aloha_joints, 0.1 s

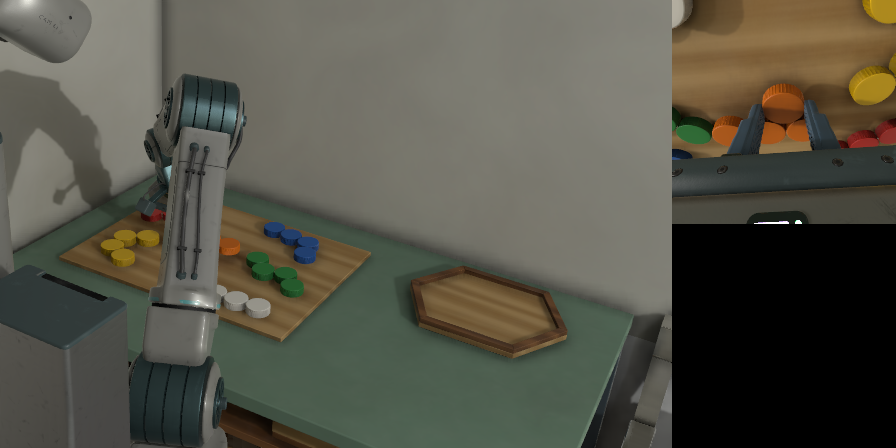R joints -24 35 18 93 -30 43 -123, 558 332 50, 29 1 -96, -2 100 1, 40. Torso joints 394. Base. Camera -707 -567 901, 80 38 -46, 46 -88 8
[-0.420, 0.603, 0.322, 1.625, -0.520, 0.758, -2.139, 0.36, 0.394, 0.000, 0.000, 0.000]

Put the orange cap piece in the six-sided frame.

[-0.377, 0.570, 0.322, 1.637, -0.501, 0.773, -2.153, 0.32, 0.394, 0.000, 0.000, 0.000]
